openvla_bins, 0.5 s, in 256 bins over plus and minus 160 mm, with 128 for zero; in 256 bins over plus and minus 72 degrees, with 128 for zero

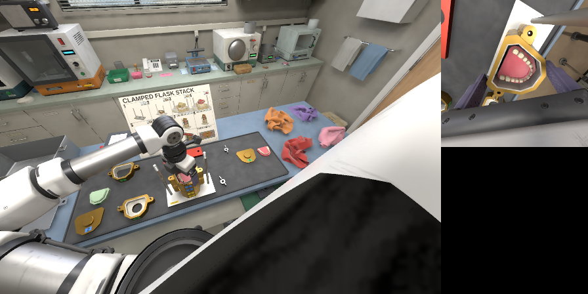R -138 107 554, 0 67 74, 85 39 -36, 99. Base. Camera 610, 0 -66 -75

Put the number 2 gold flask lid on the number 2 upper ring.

128 123 122 128 128 128 254 128 128 128
